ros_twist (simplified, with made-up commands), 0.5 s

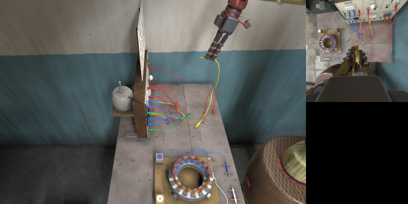R 442 -340 454, 30 16 -94, 10 -99 -14, 9. Base. Camera 596 461 984, 10 -68 -73, -99 -11 -3

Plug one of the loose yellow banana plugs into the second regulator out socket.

twist: {linear: {x: -0.001, y: -0.011, z: -0.013}, angular: {x: 0.00, y: 0.00, z: 0.00}}
gripper: {position: 0.000}
cmd_vel: {linear: {x: 0.000, y: 0.000}, angular: {z: 0.000}}
